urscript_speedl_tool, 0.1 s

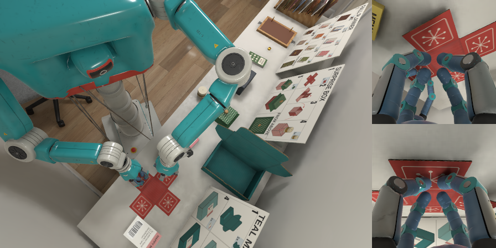R -120 838 67, 39 88 -28, 92 -34 20, 14, tips 0 -14 122, 15 0 123, 0 14 123, -14 0 123. L -23 773 87, -11 97 -21, 94 3 -35, 15, tips 0 14 123, 14 0 123, 0 -15 123, -14 0 123. Base. Camera 856, 7 93 35, 100 -8 0

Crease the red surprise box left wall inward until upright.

speedl(in_tool([0.000, 0.000, 0.000, 0.00, 0.00, 0.00]), a=5) # right
rq_move(206) # right
set_thumb([0.000, 0.000, 0.000]) # right
set_index([0.000, 0.000, 0.000]) # right
set_middle([0.000, 0.000, 0.000]) # right
set_ring([0.000, 0.000, 0.000]) # right
speedl(in_tool([0.048, -0.001, 0.025, 0.12, -0.28, 0.48]), a=5) # left
rq_move(223) # left
set_thumb([0.000, 0.000, 0.000]) # left
set_index([0.000, 0.000, 0.000]) # left
set_middle([0.000, 0.000, 0.000]) # left
set_ring([0.000, 0.000, 0.000]) # left
set_base([0.000, 0.000, 0.00])
